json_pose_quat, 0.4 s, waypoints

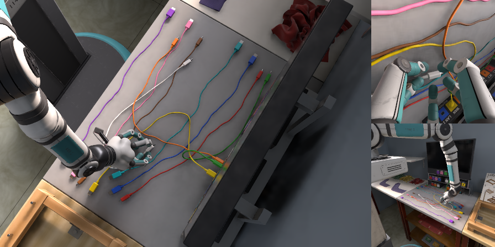R 529 -145 29, 33 52 -79, 84 22 50, 37, tips 0 -26 146, 25 -8 146, 16 22 146, -15 21 146, -25 -8 146. Base. Camera 748 -245 1274, -11 19 -98, 85 53 1
{"arm": {"position": [0.529, -0.145, 0.029], "rotation": [0.011, -0.533, -0.781, -0.325], "gripper": 0.037, "thumb": [0.000, -0.026, 0.146], "index": [0.025, -0.008, 0.146], "middle": [0.016, 0.022, 0.146], "ring": [-0.015, 0.021, 0.146], "little": [-0.025, -0.008, 0.146]}, "base": [0.000, 0.000, 0.000]}

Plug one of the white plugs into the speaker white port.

{"arm": {"position": [0.529, -0.145, 0.039], "rotation": [0.012, -0.532, -0.782, -0.324], "ring": [-0.016, 0.022, 0.146], "little": [-0.030, -0.011, 0.148]}}
